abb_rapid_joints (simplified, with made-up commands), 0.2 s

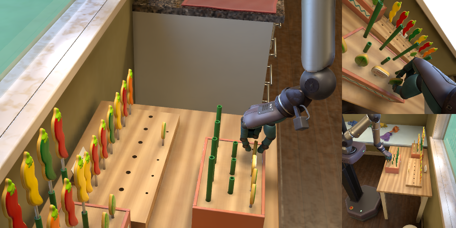R joints -22 53 27 128 55 -52 -33, 369 223 135, 3 -11 -99, 99 14 1, 6, tips 15 31 124, 16 59 126, 6 44 68, -10 41 60, -22 40 54. Torso joints 821. Base. Camera 250 1181 863, 28 -78 -56, -94 -34 2
MoveAbsJ [-22.0,52.9,27.1,127.7,55.2,-52.5,-33.3], v10, fine, tool0;
g_MoveTo 6.2;
Set_thumb [15.5,30.5,123.9];
Set_index [15.6,59.5,125.7];
Set_middle [6.5,44.1,68.0];
Set_ring [-10.3,41.3,59.8];
Set_little [-21.7,40.2,54.3];
Set_torso [821.0];
Set_base [0.0,0.0,0.0];

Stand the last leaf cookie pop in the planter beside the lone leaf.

g_MoveTo 12.2;
Set_thumb [15.5,28.5,124.9];
Set_index [14.9,65.6,124.9];
Set_middle [6.4,44.0,69.5];
Set_ring [-10.3,41.4,61.5];
Set_little [-21.6,40.2,56.1];
Set_base [0.1,0.2,0.0];
